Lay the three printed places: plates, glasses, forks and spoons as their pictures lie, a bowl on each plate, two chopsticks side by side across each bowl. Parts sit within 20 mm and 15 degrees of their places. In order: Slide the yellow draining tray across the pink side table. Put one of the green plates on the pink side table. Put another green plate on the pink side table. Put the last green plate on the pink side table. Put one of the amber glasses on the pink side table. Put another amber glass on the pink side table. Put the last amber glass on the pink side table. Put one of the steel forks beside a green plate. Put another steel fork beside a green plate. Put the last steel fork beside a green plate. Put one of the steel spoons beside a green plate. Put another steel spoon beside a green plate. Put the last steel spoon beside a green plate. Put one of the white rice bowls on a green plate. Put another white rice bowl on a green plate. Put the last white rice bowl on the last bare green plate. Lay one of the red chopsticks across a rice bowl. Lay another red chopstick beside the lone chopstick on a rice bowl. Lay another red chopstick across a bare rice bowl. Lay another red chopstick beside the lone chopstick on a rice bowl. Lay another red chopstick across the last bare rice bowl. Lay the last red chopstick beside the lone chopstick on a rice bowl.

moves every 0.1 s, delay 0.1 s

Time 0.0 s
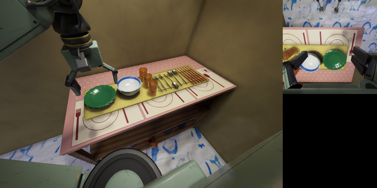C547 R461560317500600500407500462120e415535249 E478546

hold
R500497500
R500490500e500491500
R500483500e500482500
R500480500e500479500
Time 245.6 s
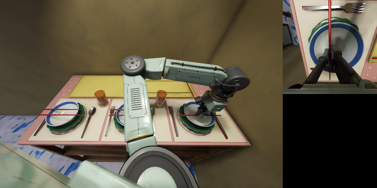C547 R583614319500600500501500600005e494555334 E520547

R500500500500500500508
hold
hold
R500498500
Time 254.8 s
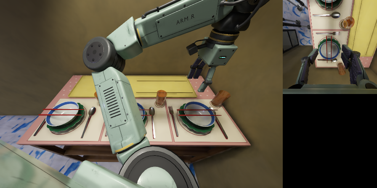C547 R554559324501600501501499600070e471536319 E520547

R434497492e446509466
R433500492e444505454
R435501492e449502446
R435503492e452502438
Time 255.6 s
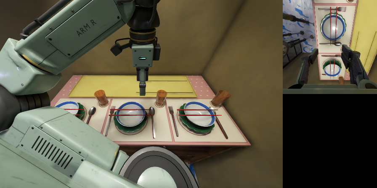C547 R499558317501600500501500600070e430541279 E520547

R484508498e493506485
hold
hold
hold
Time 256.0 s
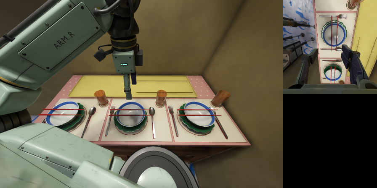C547 R490561316500600500501500600070e426544270 E520547

hold
hold
hold
hold
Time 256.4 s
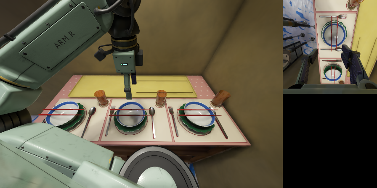C547 R490561316500600500501500600070e426544270 E520547

hold
hold
hold
hold
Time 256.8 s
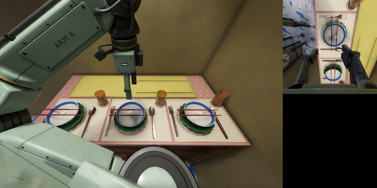C547 R490561316500600500501500600070e426544270 E520547

done
